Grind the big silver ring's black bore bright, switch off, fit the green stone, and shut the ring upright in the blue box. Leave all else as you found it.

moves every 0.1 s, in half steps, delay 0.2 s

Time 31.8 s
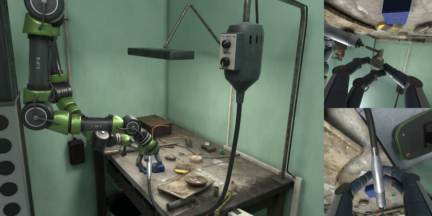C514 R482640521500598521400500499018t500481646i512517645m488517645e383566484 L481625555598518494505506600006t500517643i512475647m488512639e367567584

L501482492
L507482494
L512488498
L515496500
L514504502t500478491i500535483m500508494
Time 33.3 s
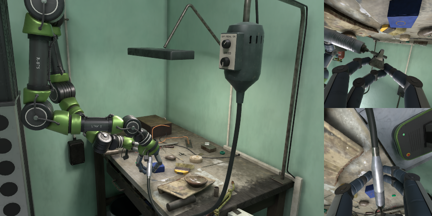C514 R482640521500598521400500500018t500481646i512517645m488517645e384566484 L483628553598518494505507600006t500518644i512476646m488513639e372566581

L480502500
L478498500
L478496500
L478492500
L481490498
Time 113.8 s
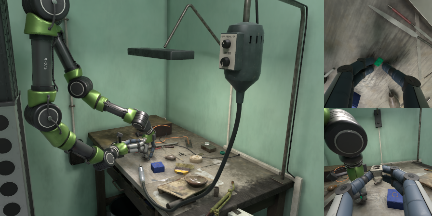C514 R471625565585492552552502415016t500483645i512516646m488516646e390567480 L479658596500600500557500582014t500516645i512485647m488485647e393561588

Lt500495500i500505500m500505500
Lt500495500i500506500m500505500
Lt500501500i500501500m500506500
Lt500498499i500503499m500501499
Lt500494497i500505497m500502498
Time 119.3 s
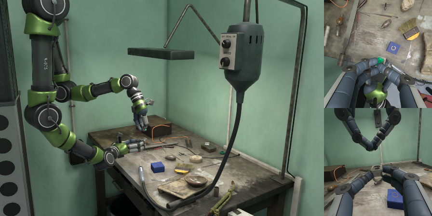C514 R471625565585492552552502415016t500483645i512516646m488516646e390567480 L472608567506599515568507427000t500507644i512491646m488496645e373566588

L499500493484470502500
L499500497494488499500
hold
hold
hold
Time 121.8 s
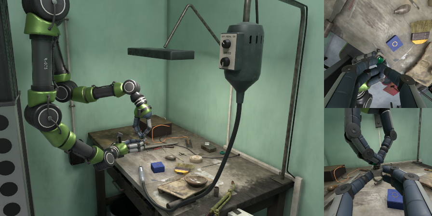C514 R471625565585492552552502415016t500483645i512516646m488516646e390567480 L472615565495600495588502453000t500507644i512491646m488496645e374566589

L497508501
L498508499
L498508499
L498508499
hold
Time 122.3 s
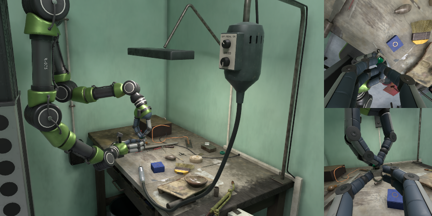C514 R471625565585492552552502415016t500483645i512516646m488516646e390567480 L472616565495600495588502453000t500507644i512491646m488496645e373566589

hold
hold
hold
hold
L498500499
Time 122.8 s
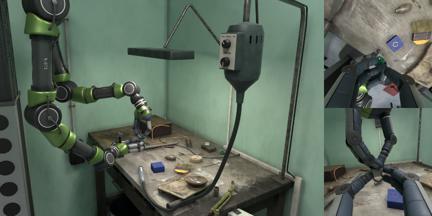C514 R471625565585492552552502415016t500483645i512516646m488516646e390567480 L472617565495600495588502453000t500507644i512491646m488496645e373566589

hold
hold
Lt500499499i500502499m500498500
Lt500511501i500491500m500487502
Lt500524502i500479501m500479502
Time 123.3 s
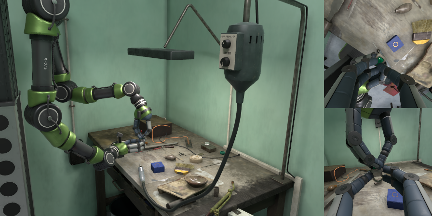C514 R471625565585492552552502415016t500483645i512516646m488516646e390567480 L472618565495600495588502453000t500507644i512491646m488496645e373566589

Lt500526502i500476501m500473501
Lt500526501i500482500
Lt500519500
Lt500505500
Lt500499500
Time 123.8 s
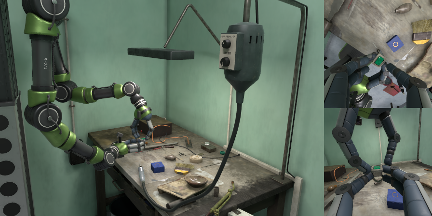C514 R471625565585492552552502415016t500484645i512516646m488516646e390567480 L472618565495600495588502453049t500535645i512468647m488469647e373566589

L498496499t500496500
L498494499
L498488499
L498482499
L498476499
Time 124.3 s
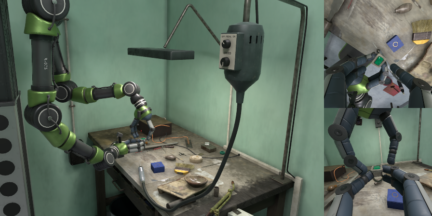C514 R471625565585492552552502415016t500484645i512516646m488516646e390567480 L472617565495600495588502453052t500536645i512466646m488466646e373566589

L498472499
L496474500
hold
L497490501
hold
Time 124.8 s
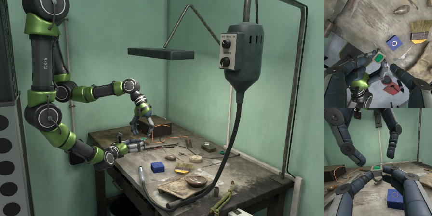C514 R471625565585492552552502415016t500484645i512516646m488516646e390567480 L472613565495600495588502453052t500535645i512466646m488466646e374566589

hold
L498498499
R498498499500498500500 L498498499500504500500
R499498497500486500500 L500498504502524501500
R502496496500474500500 L502498510504546500500
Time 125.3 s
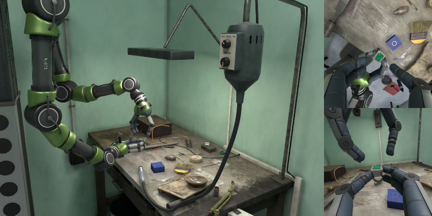C514 R471625565585492552552502415016t500484645i512516646m488516646e390567480 L472612565495600495588502453052t500535645i512466646m488466646e374566589

R504498495500464500500 L505498513505564498500
R504500495500460500500 L506498516507574499500
R504500495499458502500 L506498516507576499500
R504498495499456502500 L506498516507578499500
R502500494497456501500 L506498516505578498500
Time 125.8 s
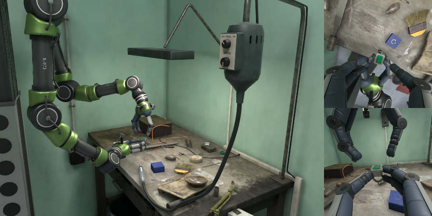C514 R471625565574492567567502426016t500484645i512516646m488516646e391567485 L472612567495600500567504426052t500535645i512466646m488466646e379565589

R505498493498456499500 L504498515505578498500
R505500493500456500500 L506498516505578498500
R505498493500456500500 L506498516507576499500
R504498495499456502500 L506498516507576499500
R504496495499460502500 L504500515507576499500
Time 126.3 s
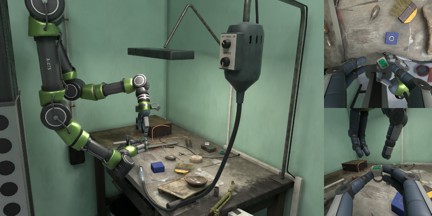C514 R472625564550493586586502449016t500484645i512516646m488516646e403567490 L474612571498600507519507402052t500535645i512466646m488466646e386563589

R503496497500470500500 L503508514505568498500
L502516512504558500500
L499514508503538499500
L498508504502520501500
L497502501
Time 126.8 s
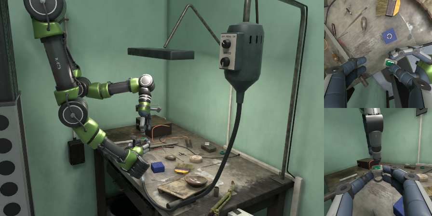C514 R472625563531493595595502469016t500484645i512516646m488516646e414566492 L475614573503599511473511404052t500535645i512466646m488466646e392561589

hold
hold
L500504500
L499508502
L499512502
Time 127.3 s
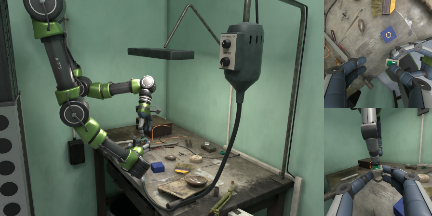C514 R472625564530493595595502470016t500484645i512516646m488516646e414566492 L475614574504599511468512406052t500535645i512466646m488466646e393561589

L499512502
L497512501
L497512501
hold
R498496499500500500500 Lt500501501
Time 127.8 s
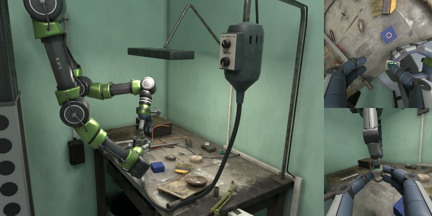C514 R472625564530493595595502470016t500484645i512516646m488516646e415566492 L476616574504599511468512406051t500535645i512466646m488466646e393561589

hold
hold
hold
L496510500t500502501
L496514500
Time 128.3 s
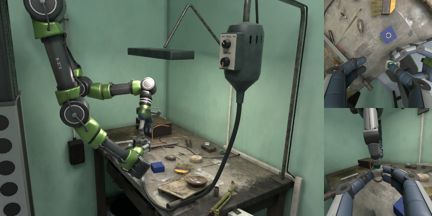C514 R472625563530494595595502470016t500484645i512516646m488516646e414566492 L476617574504599510468511406051t500534645i512466646m488466646e393561589

L494516499
L493516501
L493516501t500503501
hold
R499492502
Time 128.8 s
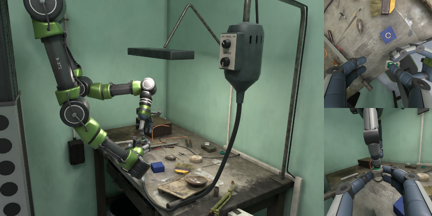C514 R472626563530494595595502470016t500484645i512516646m488516646e415566492 L476617573503599510467510406050t500534645i512466646m488466646e393561589

Rt500532482i500476489 L495514502t500504501
hold
hold
L493518501t500505502
L491520501
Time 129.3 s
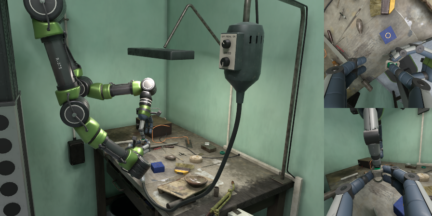C514 R472625563530494595595502470016t500484645i512517646m488516646e415566492 L476617574503599509467510406050t500533645i512466646m488466646e393561589

Lt500506502
hold
Lt500507502
hold
Lt500508502
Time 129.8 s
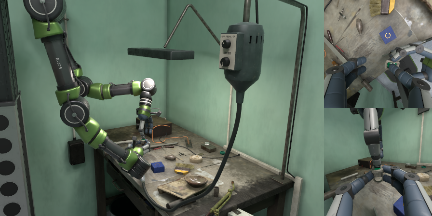C514 R472626563530494595595502470016t500484645i512517646m488517646e415566492 L476617573503600509468510406050t500533645i512466646m488466646e393561589

hold
L490520502t500508502
L488520503
L486520503t500509502
L483522504
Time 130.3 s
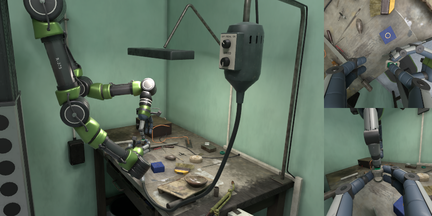C514 R472626563530494595595502470016t500484645i512517646m488517646e415566492 L476617573503600509468510406050t500534645i512466646m488466646e393561589

Lt500509502
L486524503
Lt500509502
Lt500510502
hold
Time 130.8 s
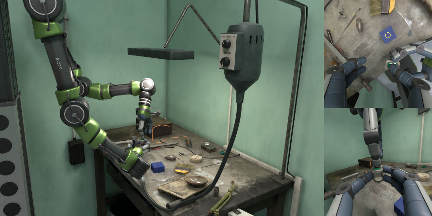C514 R472626563530494595595502470016t500484645i512517646m488517646e414566492 L475617574504600509468510406051t500534645i512466646m488466646e392561589

hold
L486524503
L486526503
hold
L486526503t500510501
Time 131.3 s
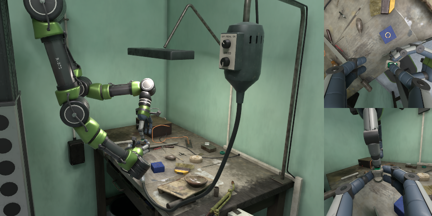C514 R472626563530494595595502470016t500484645i512517646m488517646e414566492 L475618574504600509468509406051t500534646i512466646m488466646e392561590

hold
Lt500511501
hold
hold
L487524501506506501500t500510502
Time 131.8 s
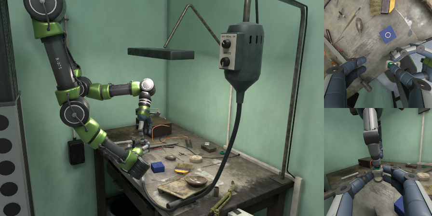C514 R471626563530494595595502470016t500484645i512517646m488517646e414566492 L475618574504600508468509406052t500535645i512466646m488466646e392561590

L488524502506510501500
L491524501506514501500
L491524501506516501500
hold
Lt500508502
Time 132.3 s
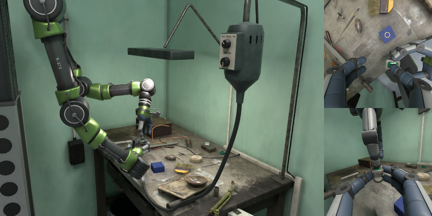C514 R472626563530494595595502470016t500484645i512517646m488516646e415566492 L475618574504600508464509407053t500536645i512466646m488466646e393561589

hold
L488524502509502499500
Lt500505502
Lt500501502
Rt500527484i500468485m500498500 Lt500494501
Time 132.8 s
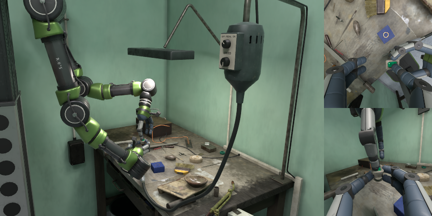C514 R472625564530493595595502470012t500486644i512518646m488511644e415566492 L475619573504600508460509409061t500544646i512466646m488466646e393561589

Rt500523487m500497500 L495504502t500490501
L496498498t500487500
L498492495t500485499
L496486494t500484499
L495480491t500484498
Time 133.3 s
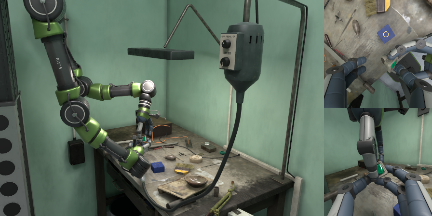C514 R473624564530492595595501470002t500490642i512522647m488497639e415566492 L475619572504599509460510409062t500545647i512466646m488466646e393561589

Ri500465483m500497498 L492472492t500485498
L491464492t500486498
L492458494t500491498
L493454495t500501500
L498454499t500507500
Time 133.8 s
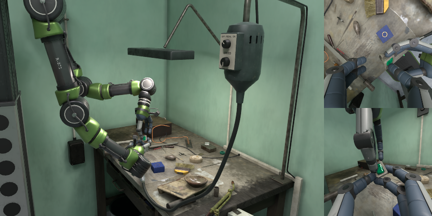C514 R473624564530492595595502470002t500491642i512522647m488497638e414566492 L474615571505599511460512409045t500528645i512466646m488466646e392561588

L500462500t500508501
hold
Rt500522488 L497488501
hold
hold
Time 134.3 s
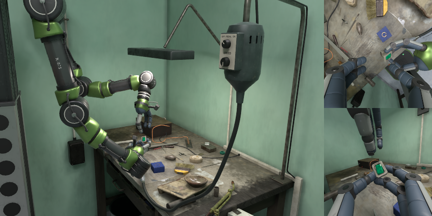C514 R472625564530493595595502470002t500491642i512522647m488497638e414566492 L474608570505599511460512409051t500534645i512466646m488466646e393561588

hold
R494508515490504504500i500464482 L499500523
R492516529480506511500 L500500546
R489522541473510517500 L499504563
R487522545470510520500 L497508568500498500500
